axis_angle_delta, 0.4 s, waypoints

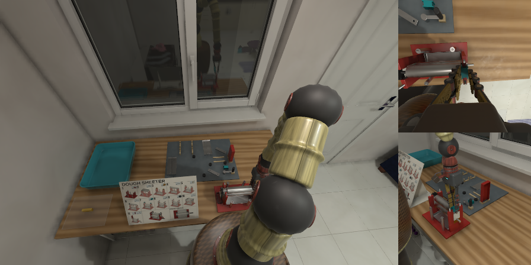R 255 -332 176, -2 -5 -100, -37 -93 5, 18. Base. Camera 46 152 1089, 60 -31 -74, -46 -89 0

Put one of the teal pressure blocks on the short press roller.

position: 0.0 -0.2 -0.8; rotation: 0.93 -0.38 0.01 2.9; gripper: 0.0
base: 0.0 0.0 0.0
